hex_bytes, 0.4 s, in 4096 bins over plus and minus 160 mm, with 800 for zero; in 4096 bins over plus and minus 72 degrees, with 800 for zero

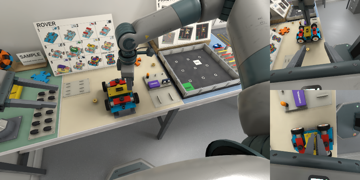R -25 485 383, 1 100 0, -2 0 -100, 8. L -303 391 263, 79 57 22, 27 0 -96, 70. Base. Camera 587, 0 80 60, 100 0 0

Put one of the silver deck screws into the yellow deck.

8037FE80E8038017FBFFF800800800800800800744800800800
